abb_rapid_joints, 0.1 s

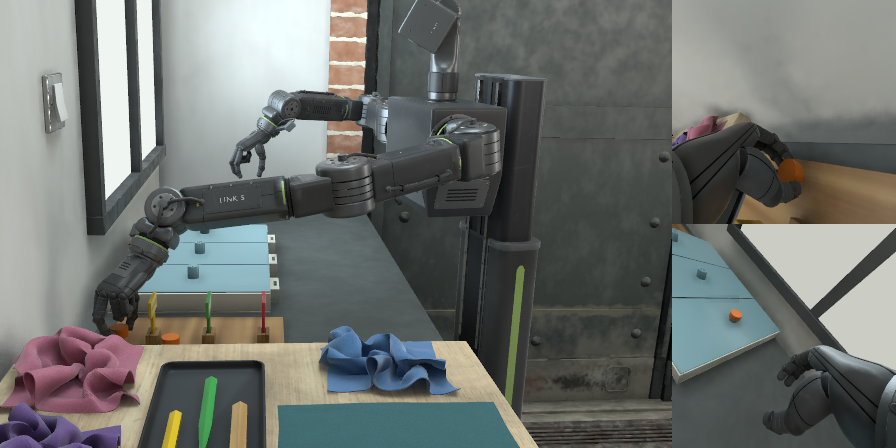R joints 91 102 -85 126 80 -59 22, 410 -399 152, 0 1 -100, 99 10 0, 39, tips 13 13 104, 20 65 105, 6 66 105, -9 34 55, -18 33 50. L joints 82 26 -90 38 57 -59 59, 732 333 43, 0 0 -100, -81 -58 0, 24, tips 12 -20 104, 20 -56 106, 5 -57 106, -9 -36 47, -18 -35 43. Torso joints 643. Base. Camera 695 1467 501, -26 -93 -25, -96 26 3
T_ROB_R: MoveAbsJ [91.1,101.7,-85.5,126.4,80.1,-59.5,22.1], vmax, fine, tool0;
T_ROB_R: g_MoveTo 39.4;
T_ROB_R: Set_thumb [12.9,13.5,104.4];
T_ROB_R: Set_index [20.0,65.3,105.5];
T_ROB_R: Set_middle [5.7,65.7,105.2];
T_ROB_R: Set_ring [-8.7,33.9,55.2];
T_ROB_R: Set_little [-18.2,33.0,49.7];
T_ROB_L: MoveAbsJ [82.0,26.3,-90.4,38.5,57.3,-59.1,58.9], vmax, fine, tool0;
T_ROB_L: g_MoveTo 23.6;
T_ROB_L: Set_thumb [12.2,-20.4,104.4];
T_ROB_L: Set_index [19.6,-56.4,105.5];
T_ROB_L: Set_middle [5.1,-56.8,105.6];
T_ROB_L: Set_ring [-8.5,-36.3,47.2];
T_ROB_L: Set_little [-18.2,-34.7,42.7];
Set_torso [642.7];
Set_base [0.0,0.0,0.0];

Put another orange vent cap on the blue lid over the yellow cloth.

T_ROB_R: g_MoveTo 39.5;
T_ROB_R: Set_thumb [13.0,13.3,104.4];
T_ROB_R: Set_ring [-8.8,33.8,55.2];
T_ROB_R: Set_little [-18.0,33.0,49.4];
T_ROB_L: MoveAbsJ [83.2,27.0,-90.1,39.8,57.4,-60.6,58.7], vmax, fine, tool0;
T_ROB_L: g_MoveTo 8.7;
T_ROB_L: Set_thumb [12.7,-25.9,103.4];
T_ROB_L: Set_index [19.7,-53.5,104.6];
T_ROB_L: Set_middle [5.1,-53.9,104.6];
T_ROB_L: Set_ring [-8.5,-35.3,48.7];
T_ROB_L: Set_little [-18.2,-34.7,44.2];
